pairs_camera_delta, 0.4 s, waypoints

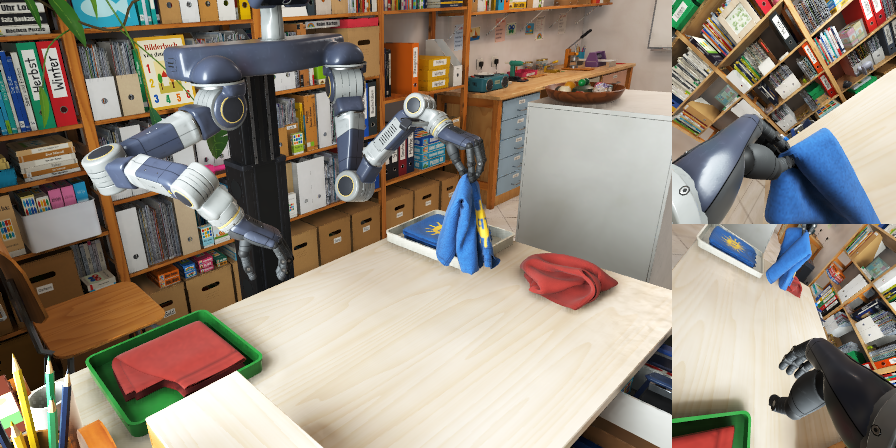R -146 100 1074, 5 92 38, 97 -13 20, 41, tips 15 19 125, 21 75 126, 4 74 125, -13 75 122, -28 77 109. L 335 -117 1286, 27 96 12, -60 7 80, 0, tips 16 -40 125, 21 -53 126, 2 -48 126, -12 -47 122, -28 -49 109. Base. Camera 717, -5 -92 -38

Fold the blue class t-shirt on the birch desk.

R: position x=+0 y=+0 z=+0 grip=-1 thumb thumb_x=+0 thumb_y=-1 thumb_z=-1 index index_x=+0 index_y=+0 index_z=+0 middle middle_x=+0 middle_y=+0 middle_z=+0 ring ring_x=+0 ring_y=+0 ring_z=+0 little little_x=+0 little_y=+0 little_z=+0 | L: position x=-2 y=+7 z=-17 rotation rx=-0.8 ry=+0.4 rz=-0.6 thumb thumb_x=+3 thumb_y=-35 thumb_z=-18 index index_x=-2 index_y=+21 index_z=-9 middle middle_x=+3 middle_y=+10 middle_z=-6 little little_x=+0 little_y=-1 little_z=+0 | base forward=+0 left=+0 turn_left=+0.0
